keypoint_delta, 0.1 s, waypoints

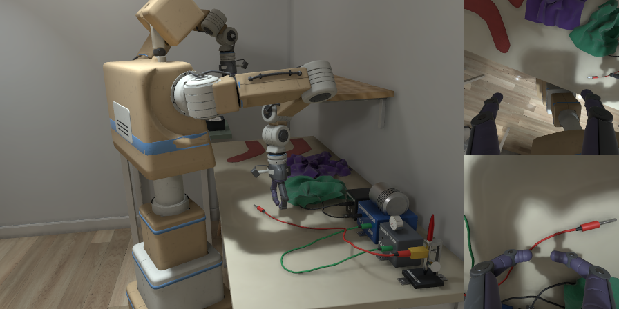R 127 533 1069, 2 99 -13, -19 13 97, 26, tips 0 -22 130, 0 21 131. L -22 238 1451, 0 100 0, 50 0 -86, 126, tips 0 75 146, 0 -74 147. Base. Camera 581, -1 31 95, 100 5 0

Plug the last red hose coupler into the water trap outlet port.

R491495507516500504492500506t500500500i500501500 L500500500 B500499500
